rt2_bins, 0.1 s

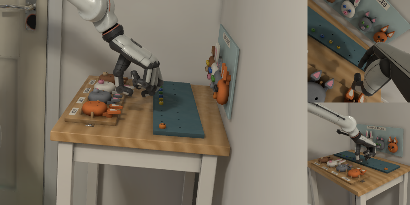R 554 -246 49, -1 0 -100, 92 -39 -1, 9, tips 25 45 155, 25 89 156, 9 62 105, -14 57 94, -31 55 85. Base. Camera -7 -1598 460, 40 87 -28, 92 -39 8

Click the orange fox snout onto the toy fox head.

0 130 110 128 129 128 128 238 128 128 128 128 128 128 128 128 128 128 128 128 128 128 128 128 128 128
